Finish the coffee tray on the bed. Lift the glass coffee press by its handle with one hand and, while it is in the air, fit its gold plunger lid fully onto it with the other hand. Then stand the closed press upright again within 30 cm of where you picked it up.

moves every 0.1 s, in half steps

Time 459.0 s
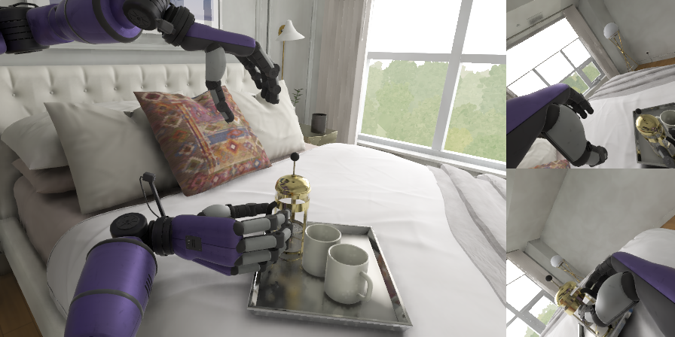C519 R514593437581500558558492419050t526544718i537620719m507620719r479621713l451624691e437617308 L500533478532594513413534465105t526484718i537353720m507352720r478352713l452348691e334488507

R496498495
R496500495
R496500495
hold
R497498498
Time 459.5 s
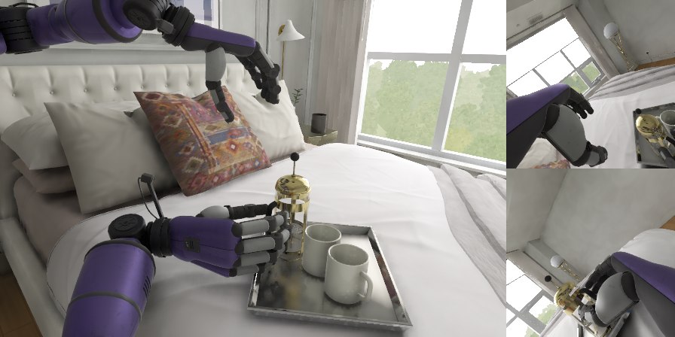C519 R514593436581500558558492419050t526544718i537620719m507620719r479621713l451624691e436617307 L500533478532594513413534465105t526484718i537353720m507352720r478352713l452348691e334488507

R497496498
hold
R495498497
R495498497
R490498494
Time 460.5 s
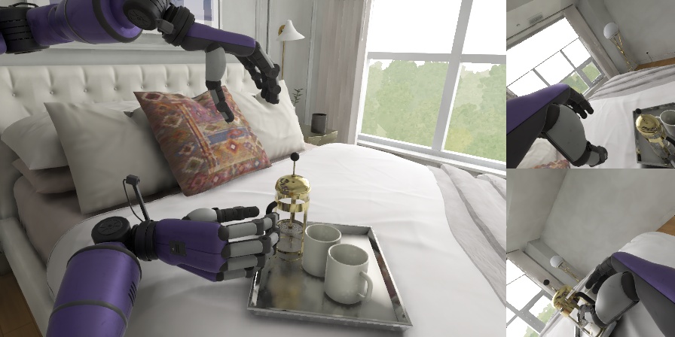C519 R506593431581501559558492419050t526544718i537620719m507620719r479621713l451624691e434619303 L500533478532594513413534465105t526484718i537353720m507352720r478352713l452348691e334488507

R462482473501500498500
R458468469
R455456467e493504491
R452448467e495502497
R458452473e496502502
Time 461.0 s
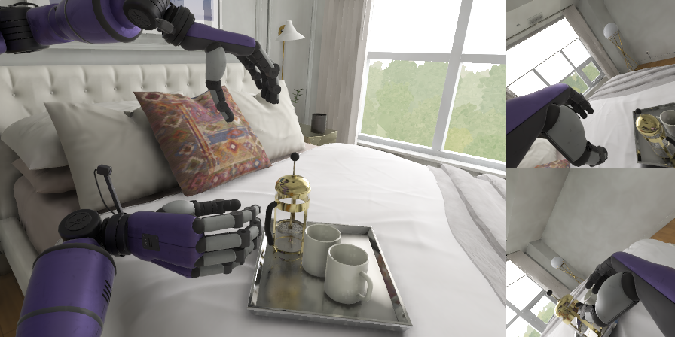C519 R494583423581501559559492420050t526544718i537620719m507620719r479621713l451624691e431622297 L500533478532594513413534465105t526484718i537353720m507352720r478352713l452348691e334488507

R470464480
R484478488
hold
R498496499
hold
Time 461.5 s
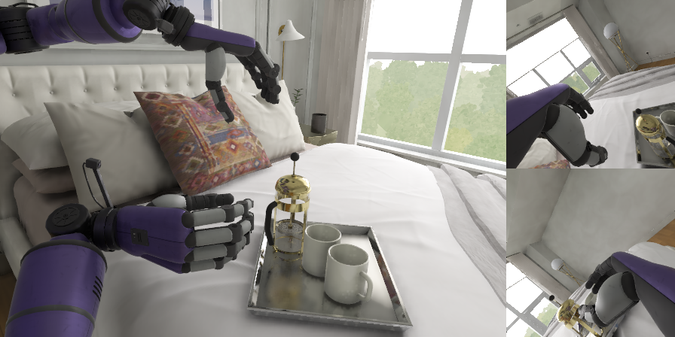C519 R492579420581500559558492419050t526544718i537620719m507620719r479621713l451624691e430622297 L500533478532594513413534465105t526484718i537353720m507352720r478352713l452348691e334488507

hold
hold
hold
hold
hold
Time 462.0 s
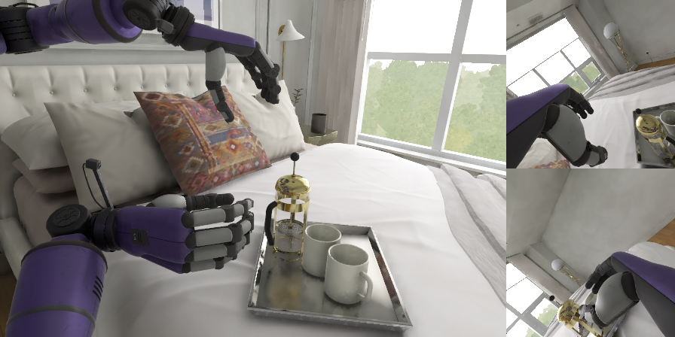C519 R492579421581500558558492419050t526544718i537620719m507620719r479621713l451624691e430622297 L500533478532594513413534465105t526484718i537353720m507352720r478352713l452348691e334488507

hold
hold
hold
hold
hold
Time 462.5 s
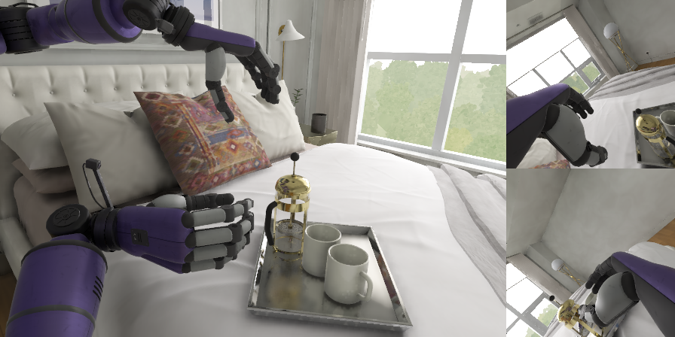C519 R492579421581500559558492419050t526544718i537620719m507620719r479621713l451624691e430622297 L500533478532594513413534465105t526484718i537353720m507352720r478352713l452348691e334488507

done
